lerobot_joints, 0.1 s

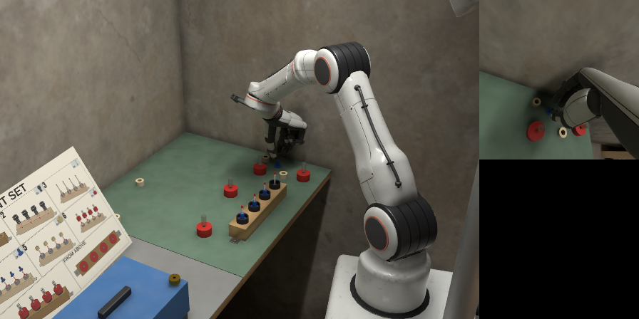R joints 48 36 89 -65 53 90, 438 -594 61, 8 -8 -99, -45 -89 3, 17, tips 22 47 177, 34 86 178, 9 86 178, -14 57 94, -31 55 84. Torso joints 568. Base. Camera 115 1012 959, 24 -84 -49, -96 -27 -1
{"j1.pos": 48.2, "j2.pos": 36.3, "j3.pos": 89.1, "j4.pos": -64.9, "j5.pos": 53.4, "j6.pos": 90.3, "grip.pos": 13, "thumb_x.pos": 21.6, "thumb_y.pos": 47.2, "thumb_z.pos": 176.9, "index_x.pos": 33.6, "index_y.pos": 85.9, "index_z.pos": 177.9, "middle_x.pos": 9.1, "middle_y.pos": 85.6, "middle_z.pos": 178.2, "ring_x.pos": -14.5, "ring_y.pos": 57.5, "ring_z.pos": 93.6, "little_x.pos": -30.5, "little_y.pos": 55.3, "little_z.pos": 84.4, "t1.pos": 568.4, "forward.pos": 0.0, "left.pos": 0.0, "turn_left.pos": 0.0}

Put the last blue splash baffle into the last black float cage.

{"j1.pos": 48.0, "j2.pos": 38.0, "j3.pos": 89.0, "j4.pos": -65.8, "j5.pos": 52.6, "j6.pos": 92.5, "grip.pos": 12, "thumb_x.pos": 21.6, "thumb_y.pos": 48.6, "thumb_z.pos": 176.9, "index_x.pos": 33.6, "index_y.pos": 84.9, "index_z.pos": 177.9, "middle_x.pos": 9.1, "middle_y.pos": 84.0, "middle_z.pos": 178.2, "ring_x.pos": -14.6, "ring_y.pos": 57.5, "ring_z.pos": 93.5, "little_x.pos": -30.0, "little_y.pos": 55.4, "little_z.pos": 84.6, "t1.pos": 568.4, "forward.pos": 0.2, "left.pos": 0.0, "turn_left.pos": 0.0}
